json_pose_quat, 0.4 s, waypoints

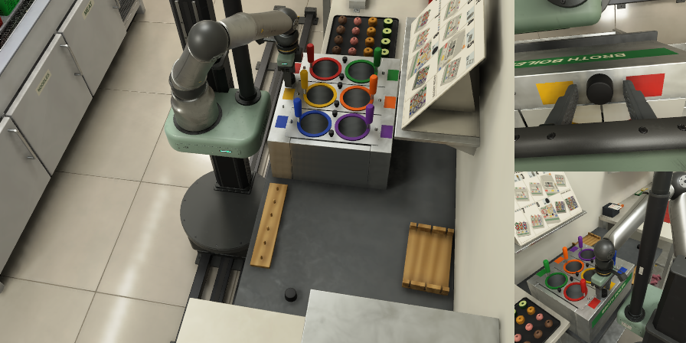R -99 293 210, 0 0 -100, -100 1 0, 57. Base. Camera 1207 606 1501, -56 -21 -80, -21 97 -11
{"arm": {"position": [-0.099, 0.293, 0.210], "rotation": [0.001, -0.705, 0.710, 0.002], "gripper": 0.057}, "base": [0.000, 0.000, 0.000]}

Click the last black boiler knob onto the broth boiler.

{"arm": {"position": [-0.075, 0.293, 0.242], "rotation": [0.001, -0.695, 0.719, 0.001]}}
